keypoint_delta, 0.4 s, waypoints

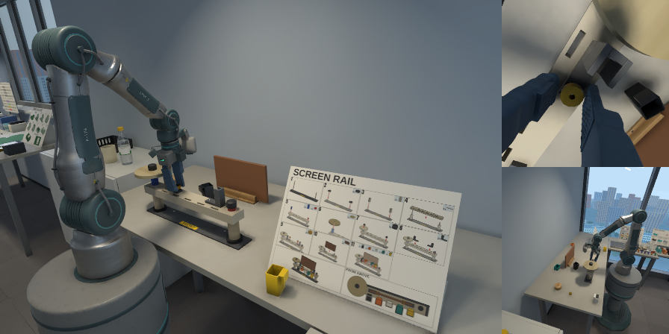R -296 448 1115, 4 99 10, 36 -11 93, 32. Base. Camera 588, -2 34 94, 100 7 0

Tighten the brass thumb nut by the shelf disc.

R502501492512502519424494513 B500500500
